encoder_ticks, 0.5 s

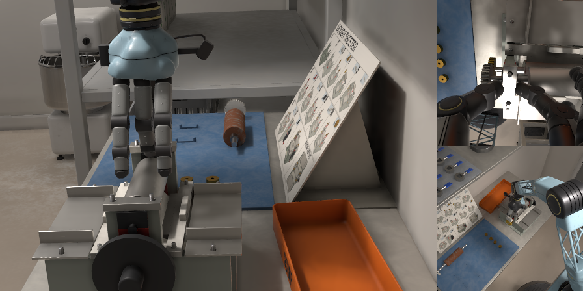R joints 8 33 -12 107 10 41 59, 671 -189 178, 1 1 -100, 8 -100 -1, 14, tips 0 -21 175, 30 95 176, 0 16 178, -30 96 176. Torso joints 540. Camera 892 -1083 503, -12 93 -35, 99 12 -4
2145,2426,1917,3262,2165,2513,2723,14,0,-21,175,30,95,176,0,16,178,-30,96,176,540

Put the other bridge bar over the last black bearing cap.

2145,2426,1917,3261,2165,2514,2723,19,0,-23,175,30,97,175,0,19,178,-30,98,175,540
